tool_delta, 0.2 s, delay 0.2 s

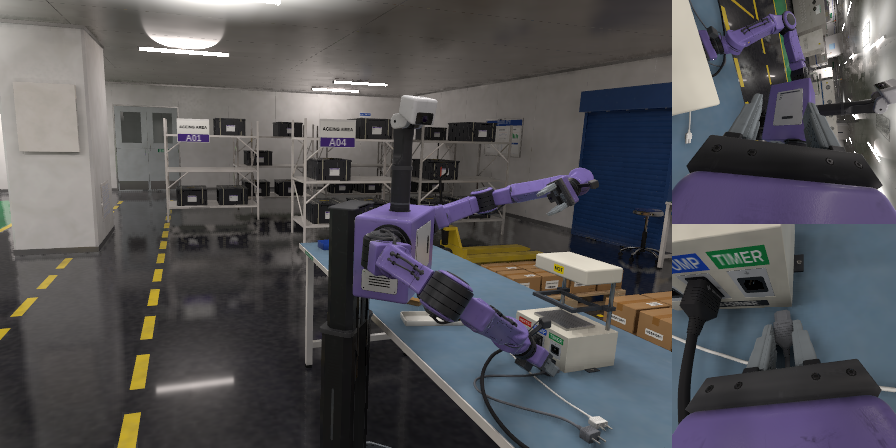R 606 622 1233, 70 62 36, 46 0 -89, 26. L 675 190 1490, -75 28 -60, -49 -85 21, 58. Base. Camera 643, 0 18 98, 100 -2 0

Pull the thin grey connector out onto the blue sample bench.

R502500498500500500522 L500500500 B500500500
